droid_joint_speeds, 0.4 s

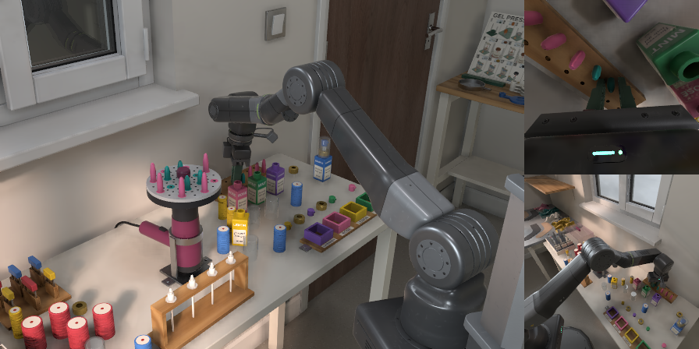R joints -23 70 37 6 70 -63, 749 242 33, 1 10 -99, -100 10 0, 21. Torso joints 424. Base. Camera -715 583 831, 85 -24 -46, -26 -96 2

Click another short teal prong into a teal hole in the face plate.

[0.00, 0.00, 0.00, 0.00, 0.00, 0.00, 1.00, 0.000, 0.000, 0.000, 0.000]
